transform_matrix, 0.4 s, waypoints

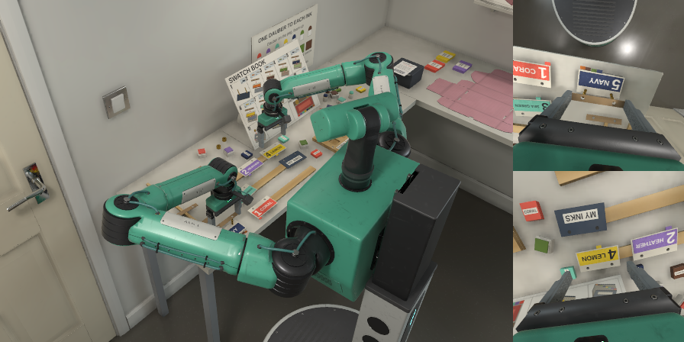R 563 -367 867, -2 0 -100, 18 98 0, 105. L 439 59 865, -1 0 -100, 11 99 0, 99. Base. Camera -286 839 2055, 45 -58 -68, -79 -61 0
right matrix: -0.983 0.181 -0.016 0.563 0.181 0.983 0.005 -0.367 0.016 0.002 -1.000 0.867; gripper: 0.105
left matrix: -0.994 0.111 -0.007 0.439 0.111 0.994 -0.004 0.059 0.006 -0.004 -1.000 0.865; gripper: 0.099
base: 0.000 0.000 0.000

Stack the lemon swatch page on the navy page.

right matrix: -0.985 0.173 -0.005 0.568 0.173 0.985 0.004 -0.367 0.005 0.003 -1.000 0.839
left matrix: -0.994 0.111 -0.007 0.439 0.111 0.994 -0.004 0.059 0.007 -0.005 -1.000 0.848; gripper: 0.096
